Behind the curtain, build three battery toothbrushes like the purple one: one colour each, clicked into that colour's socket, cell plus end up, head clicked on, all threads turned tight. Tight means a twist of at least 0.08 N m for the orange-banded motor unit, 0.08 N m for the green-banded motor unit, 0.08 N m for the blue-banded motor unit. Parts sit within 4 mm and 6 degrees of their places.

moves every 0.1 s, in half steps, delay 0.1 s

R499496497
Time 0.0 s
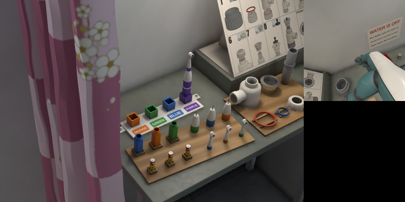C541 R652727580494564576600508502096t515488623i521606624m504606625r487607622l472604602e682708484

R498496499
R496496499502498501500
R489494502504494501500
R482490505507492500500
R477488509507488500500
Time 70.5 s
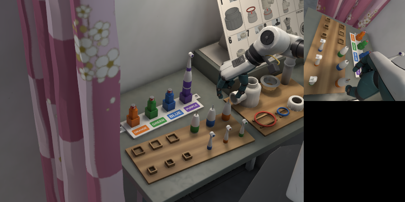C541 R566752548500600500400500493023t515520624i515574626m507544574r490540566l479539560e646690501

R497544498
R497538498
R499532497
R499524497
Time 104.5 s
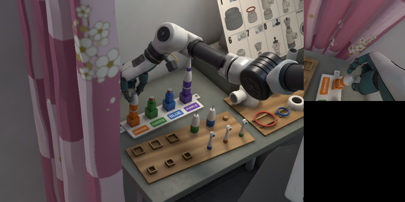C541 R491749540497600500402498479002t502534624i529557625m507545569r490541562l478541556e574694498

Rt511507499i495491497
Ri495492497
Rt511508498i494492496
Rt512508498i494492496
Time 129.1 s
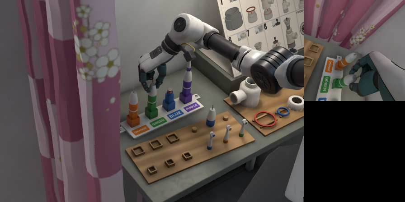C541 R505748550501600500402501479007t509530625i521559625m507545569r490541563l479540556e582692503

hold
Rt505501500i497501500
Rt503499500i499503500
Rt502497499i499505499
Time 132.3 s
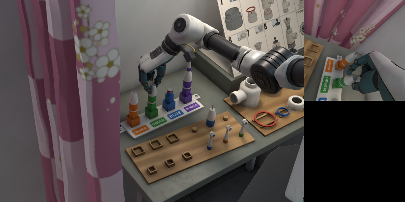C541 R505748550502600500402502479001t503534625i529555625m507545569r490541563l479540556e581692503

hold
Rt511508498i494492496
Rt511509498
Rt511510497i494491496
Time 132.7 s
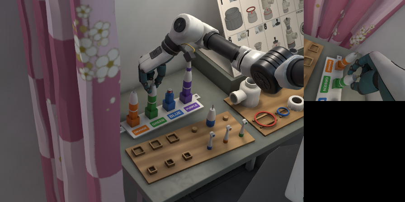C541 R505748550502600500402502479004t506532625i525557625m507545569r490541563l479540556e581692503

Rt512511497i495490496
Rt512512496i495490495
Ri496489496
Rt509514496
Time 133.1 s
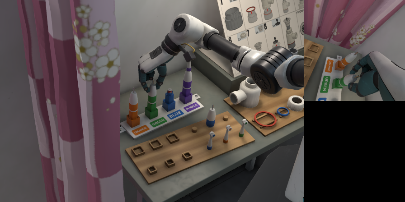C541 R505748550501600500402502479008t512529625i519560625m507545569r490541563l479540556e581692503

Rt504501499i498501500
Rt502498499i499503499
Rt502497499i499505499
Rt498498500i501503500
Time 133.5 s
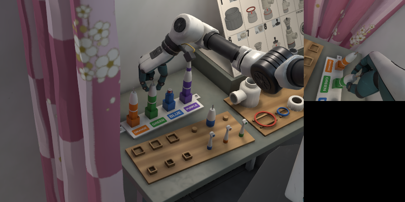C541 R505748550501600500402502479012t516527624i516562625m507545569r490541563l479540556e582692503

Rt492500500i508501500
Rt486504500i512497500
Rt486507500i513493500
Rt493508500i507493500
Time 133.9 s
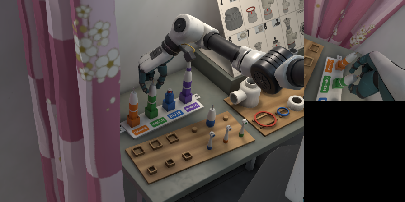C541 R505748550502600500402502479011t506528624i526563625m507545569r490541563l479540556e581692503

Rt501509500i499491499
Rt509512499i494488497
Rt510512498i493488496
Rt511508499i495491497
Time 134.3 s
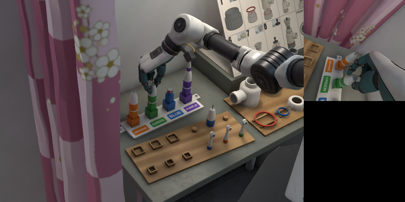C541 R505748550502600500402502479000t503535625i528555625m507545569r490541563l479540556e581692503

Rt511507499i494492497
Rt511508498i494492496
Rt512509497
Rt512510496i495491495
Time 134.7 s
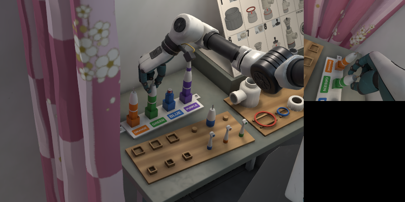C541 R505748550501600500402502479004t505532625i524557625m507545569r490541563l479540556e581692503

Rt512511496i495490495
Rt511513496i495489496
Rt510514496
Ri499488496
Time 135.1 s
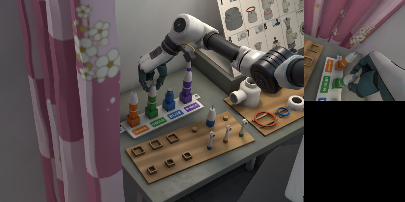C541 R505748550501600500402501479009t513529625i517560625m507545569r490541563l479540556e581692503

Rt503499500i499502500
Rt502496500i499505500
Rt500497500i500505500
Rt494499500i505502500
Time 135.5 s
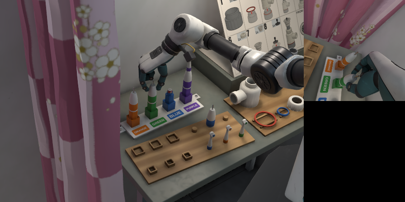C541 R505748550501600500402501479013t517526625i515563625m507545569r490541563l479540556e582692503

Rt488502500i511498500
Rt485506500i513494500
Rt490508499i510493499
Rt498509499i502492499
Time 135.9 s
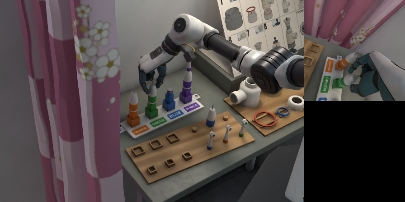C541 R505748550502600500402502479009t503529625i528561625m507545569r490541563l479540556e581692503

Rt506511499i495490498
Rt510512498i493488496
Rt511508499i495491497
Rt511507499i495492497
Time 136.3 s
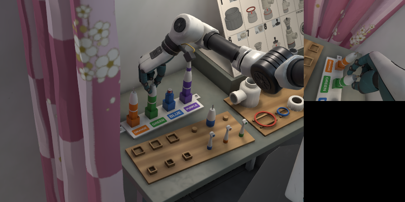C541 R505748550502600500402502479000t503535624i527555625m507545569r490541563l479540556e581692503

Rt511507499
Rt511508498i494491496
Rt512509497
Rt512511496i494491495
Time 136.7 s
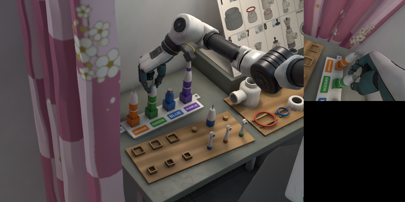C541 R505748550501600500402501479005t506532625i524557626m507545569r490541563l479540556e581692503

Rt512512496
Rt511513496i496489495
Rt509514496i498488496
Rt504500499i498501500
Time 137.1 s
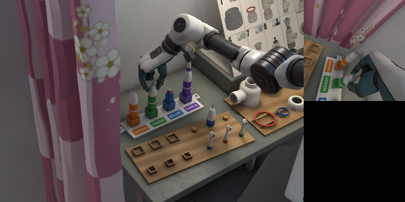C541 R505748550501600500402501479009t514529625i516560625m507545569r490541563l479540556e581692503

Rt502497499i500504500
Rt501496500i499505500
Rt497498500i503503500
Rt491501500i509500500
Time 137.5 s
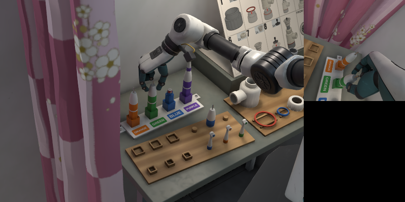C541 R505748550502600500402502479014t517526624i515564625m507545569r490541563l479540556e582693503

Rt486505500i513496500
Rt487507500i512493500
Rt494508500i505492500
Rt503510499i498490498
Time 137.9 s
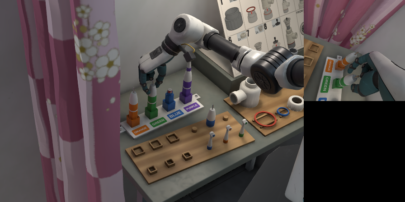C541 R505748550502600500402502479007t502530624i530560625m507545569r490541563l479540556e581692503

Rt509512499i493488497
Rt512508500i494491497
Rt511507499
Ri495492496
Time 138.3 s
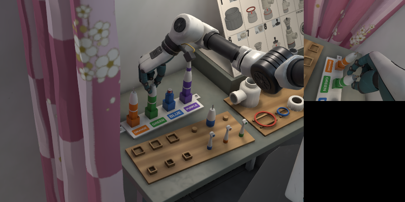C541 R505748550501600500402502479001t504534625i527555625m507545569r490541563l479540556e581692503

Rt511508498i495492496
Rt511509497i494491495
Rt512510497i494491496
Rt512511496
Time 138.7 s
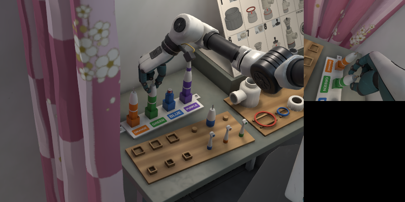C541 R505748550502600500402502479005t507531625i523558625m507545569r490541563l479540556e581692503

Rt511513496i496489496
Rt510514496
Rt505501500i497501500
Rt503499500i499503500
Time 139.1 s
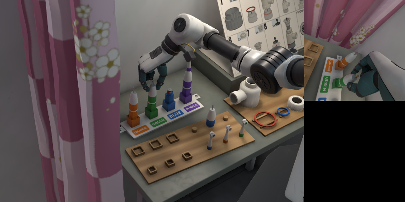C541 R505748550501600500402501479009t515529625i516560625m507545569r490541563l479540556e581692503

Rt502496499i499505499
Rt500497499i501504499
Rt493499500i506502500
Rt487503500i511497500
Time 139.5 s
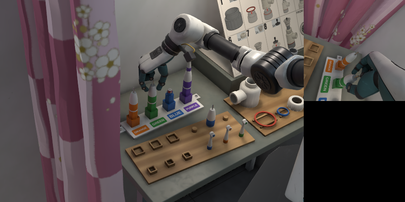C541 R505748550502600500402502479015t516525624i516565625m507545569r490541563l479540556e582693503

R501496498t486507500i513494500
Rt491508500i508493500
Rt500509500i501491499
Rt507511499i495488497
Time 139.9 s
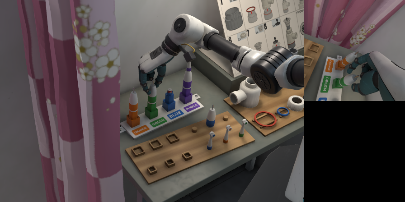C541 R505749550502600500402502479005t501532625i530559625m507545569r490541563l479540556e581692503

Rt510512498i493488496
Rt510507499i494491497
Rt511507499
Rt511507498i495492496
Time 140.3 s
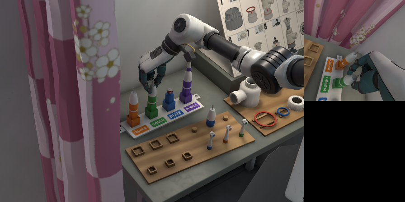C541 R505748550501600500402502479001t504534625i527556625m507545569r490541563l479540556e581692503

Rt511508498i494491496
Rt512510497i494491496
Rt512511497i495490496
Rt511513496i495490496
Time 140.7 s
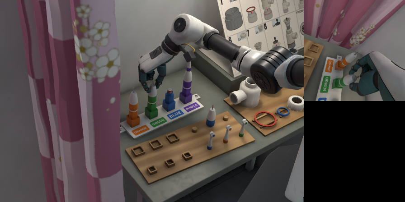C541 R505748550501600500402501479006t509530625i522558625m507545569r490541563l479540556e581692503

Rt510514496
hold
Rt503500499i498502500
Rt502497499i499505500
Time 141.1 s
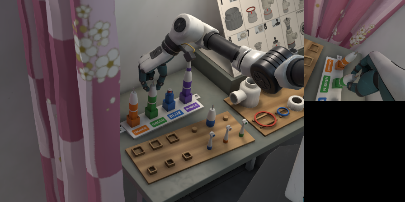C541 R505748550501600500402501479009t515529625i516560625m507545569r490541563l479540556e581692503

Rt501496499
Rt496498500i504503500
Rt489501500i510499500
Rt486505500i514495500
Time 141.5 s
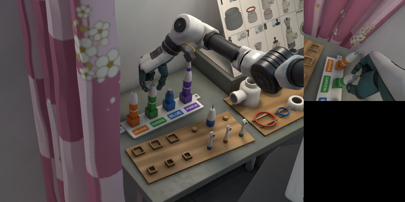C541 R505748550502600500402502479015t514525624i518565625m507545569r490541563l479540556e582692503

Rt488507500i511493500
Rt497509500i504492499
R501496496t505511499i496490497
Rt510512498i493488496
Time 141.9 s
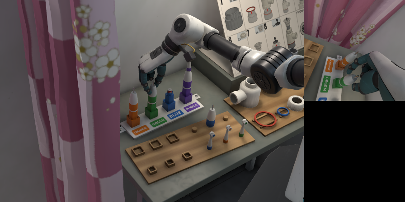C541 R505748550502600500402502479002t502533625i530556625m507545569r490541563l479540556e581692503

Rt511508499i494491497
hold
Rt511507499i495492497
Rt511508498i494492496
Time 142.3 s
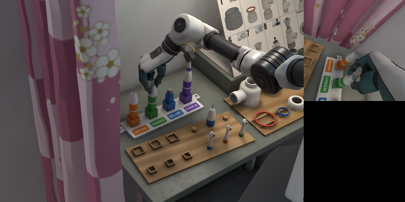C541 R505748550501600500402502479001t505534625i527555625m507545569r490541563l479540556e581692503

Rt512509497
Rt512510497i494491496
Rt512512496i495490496
Rt511513496
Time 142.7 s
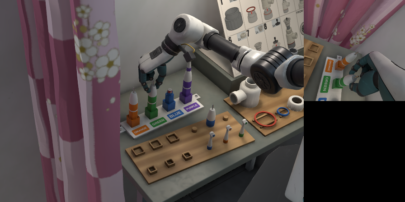C541 R505748550501600500402501479007t509530625i520558625m507545569r490541563l479540556e581692503

Rt509514496i498489496
Rt505501499i498502500
Rt503498499i498504500
Rt502497499i499505500
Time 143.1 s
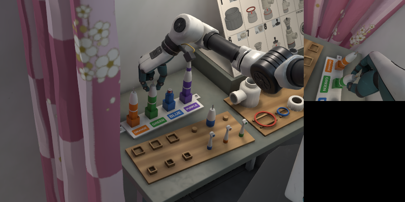C541 R505748550501600500402501479010t515528625i516561625m507545569r490541563l479540556e581692503

Rt499498500i502504500
Rt492500500i508501500
Rt487504500i513497500
R501496498t486507500i512494500
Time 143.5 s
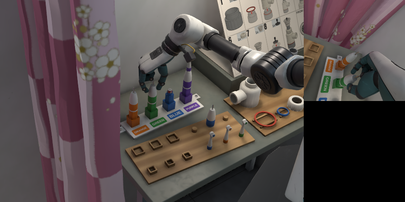C541 R505749550502600500402502479014t511526624i521564625m507545569r490541563l479540556e582693503

Rt493508500i507493499
Rt501509500i499491499
Rt508512499i494488497
Rt510511498i493488496
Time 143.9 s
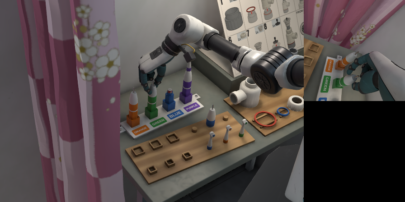C541 R505749550502600500402502479001t502535624i529556625m507545569r490541563l479540556e581692503

Rt511507499i495491497
Ri495492497
Rt511507498i494492496
Rt511508498
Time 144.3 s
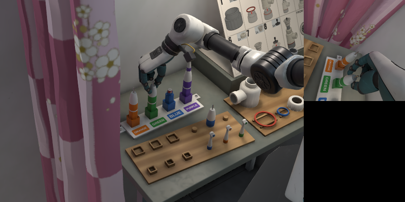C541 R505749550501600500402501479002t505533625i526556625m507545569r490541563l479540556e581692503

Rt511510497i494491496
Rt512511496
Ri495489496
Rt510514496
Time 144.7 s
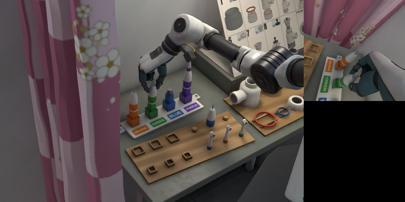C541 R505749550501600500402501479008t510530625i520559625m507545569r490541563l479540556e581692503

hold
Rt505499500i498503500
Rt506496500i499506500
Rt504496500
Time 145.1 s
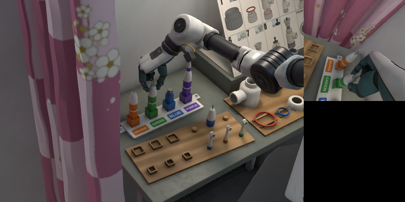C541 R505749550501600500402501478011t513528625i516561625m507545569r490541563l479540556e581692503

Rt496498500i505503500
Rt488502500i511498500
Rt486506500i514494500
Rt490508499i510493499
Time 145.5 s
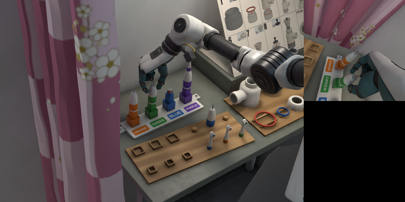C541 R505749550502600500402502479013t508526625i524564625m507545569r490541563l479540556e581692503

Rt498509500i502492499
Rt506511499i495489497
Rt510512498i493488496
Rt511507499i495491497
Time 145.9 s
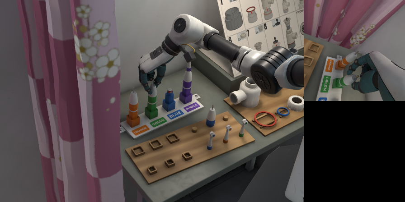C541 R505749550502600500402502479000t503535624i528555624m507545569r490541563l479540556e581692503

Ri495492497
Rt511507499i495492497
Rt512508498i494492496
Rt513508497i494492496
Rt514509497i494492496
Rt515510497i495491496
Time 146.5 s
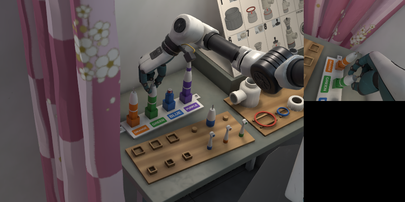C541 R505749550502600500402502478002t504533624i524556625m507545569r490541563l479540556e581692503

Ri495491496
Rt515512497i497491497
R502496497t511511497i499492497
Rt511504499i500499499
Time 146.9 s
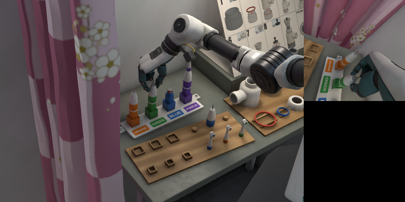C541 R505749550501600500402501478006t506530624i517558624m507545569r490541563l479540556e581692503

Rt508496500i499506500
Rt508494501i499507501
hold
Rt501498500
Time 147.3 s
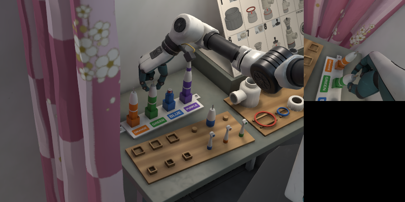C541 R505749550501600500402501479012t515527624i516563625m507545569r490541563l479540556e582692503

Ri501501500
Rt499500500
Ri500501500m500500501
Rt499501500i499502500m500500502r500500502l500500502
hold
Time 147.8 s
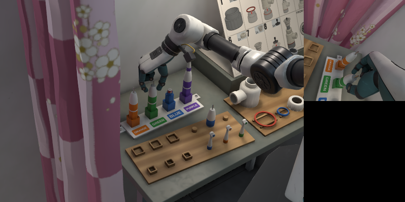C541 R505749550502600500402502479016t516525624i516566625m507545570r490541563l479540557e581692503

Rt499499500i499503500m499500502r500500502
R503496495502500501500r500500502l500499501
R503496495501500503500m500500502
R503496495m500499501l500499501
Rm500499501
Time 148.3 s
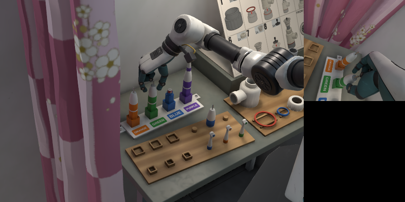C541 R506749550501600501402501479018t515524624i515569625m506545573r490541566l479539559e582693502

Rm500499501
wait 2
Rt500505500i500495500
hold
Rt500505500i500495500
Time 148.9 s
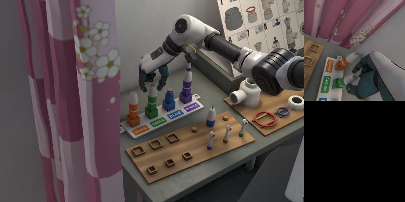C541 R506749550500600500402500479016t515525624i515568625m506544574r490541566l478539560e582693502

Rt500499500i500495500
Rt500499500i500495500
Ri501494500
Rt501505499i501495498r500500499
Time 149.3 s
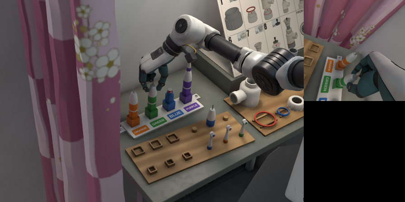C541 R506749550500600500402500479011t515527624i515563626m506544574r490541566l478539560e582693502

Rt501513497i502489496m500500497r500500497l501501498
Rt502520494i503484493
Ri503483493m500500497r500500497l501501497
R501496498500502500500t502519494m500500497r500500497
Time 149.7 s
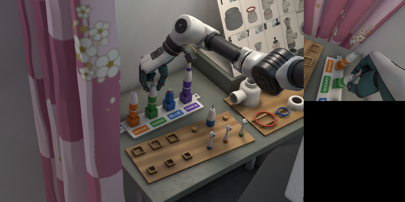C541 R506749550500600500402500479008t515529624i516560625m506544571r490541564l479540558e582693502

R499494502500508500500m500500497l500500498
R499494502499516502500m500500497r500500497l500500498
R500494500501522503500m500500497l500500498
R501494498502528501500m500500497r500500497l500501498
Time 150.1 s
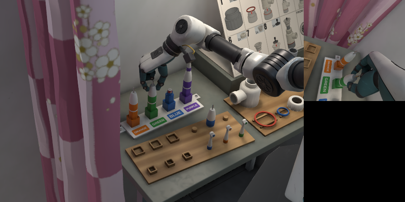C541 R505749550500600500401500486008t515529624i516560625m507544568r490541560l479540555e583694502

R501496498500532500500
R501496498500536500500m500500497r500501497l500501498
R501494498500536500500
R499494497502536501500t506518495i502483494m500501498l500501498
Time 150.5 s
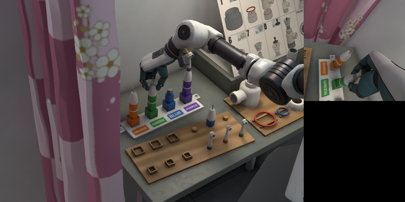C541 R505749551500600500400500509007t511530624i517560625m507544564r490541557l478541552e588699500

R501494498502536501500t508518495r499501499
R501494498500536500500
R501496498500536500500t511519494i502485494r499502499
R501496498500530500500
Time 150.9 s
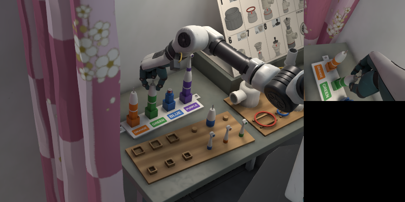C541 R505749551500600500406500533007t509530624i516559625m507545563r490542556l478542551e591703498

R502494497501518498500
R501496498500496500500t514519495
hold
R501496498t515519495
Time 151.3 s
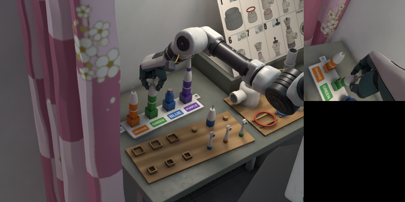C541 R505749551499600500408500539007t509530624i517559625m507545563r490543556l478542551e592704496

hold
Rt516519494i501486495
Rt512515496i501489496
Rt504505499i500496499
Rt500499500i500501500
Rt500497500i500503500
Rt501495500i500505500
Rt504490500i499512500m500499505r500498504l501498503
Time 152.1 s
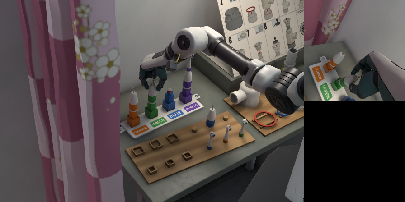C541 R505749551499600500408499539011t508527624i517562625m507545563r490543556l478542551e592704497

Rt505492500m500498507l500499503
Rt504496500m500498507r500498507l501498505
Rt503500500i499502500m500500506r500500504l500499503
Rr500500502
